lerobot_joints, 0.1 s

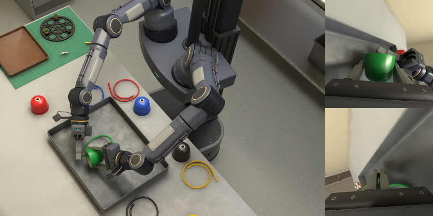R joints -29 88 18 32 -2 26 48, 646 332 42, 36 73 -58, -25 -53 -81, 6. L joints 54 49 33 73 26 53 -42, 598 366 62, 54 -69 -49, -6 -61 79, 69. Torso joints 488. Camera 835 1185 1630, -30 -48 -83, -89 45 6
{"right_j1.pos": -29.2, "right_j2.pos": 88.4, "right_j3.pos": 18.3, "right_j4.pos": 32.0, "right_j5.pos": -2.3, "right_j6.pos": 26.1, "right_j7.pos": 47.6, "right_grip.pos": 5, "left_j1.pos": 54.3, "left_j2.pos": 48.7, "left_j3.pos": 32.8, "left_j4.pos": 73.1, "left_j5.pos": 25.7, "left_j6.pos": 52.9, "left_j7.pos": -41.6, "left_grip.pos": 62, "t1.pos": 488.2}

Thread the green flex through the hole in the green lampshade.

{"right_j1.pos": -29.2, "right_j2.pos": 86.4, "right_j3.pos": 15.5, "right_j4.pos": 34.4, "right_j5.pos": -2.4, "right_j6.pos": 25.9, "right_j7.pos": 51.4, "right_grip.pos": 0, "left_j1.pos": 54.5, "left_j2.pos": 48.6, "left_j3.pos": 33.0, "left_j4.pos": 73.2, "left_j5.pos": 25.9, "left_j6.pos": 52.6, "left_j7.pos": -41.7, "left_grip.pos": 53, "t1.pos": 488.2}
